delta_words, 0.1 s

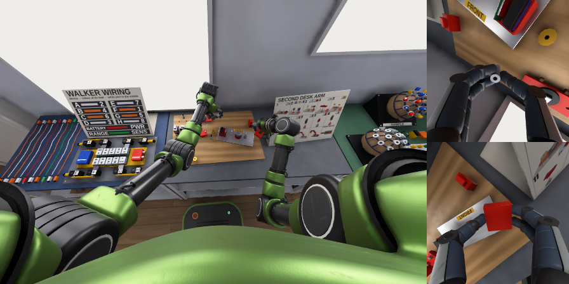R 268 692 452, 6 95 29, 78 13 -61, 37, tips 0 -26 144, 12 28 146, -12 28 146. L 28 706 586, 48 85 23, -83 52 -19, 3, tips 0 10 144, 12 -10 145, -12 -10 145. Base. Camera 1523, 0 87 49, 100 0 0

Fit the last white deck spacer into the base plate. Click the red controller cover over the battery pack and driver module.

R right 0 tipaway 0 close 15t500530487i500471489m500473490 L right 37 up 11 near 35 tipaway 4 cw 29 tipleft 9 close 3t500489495i500511495m500511495 B500500500
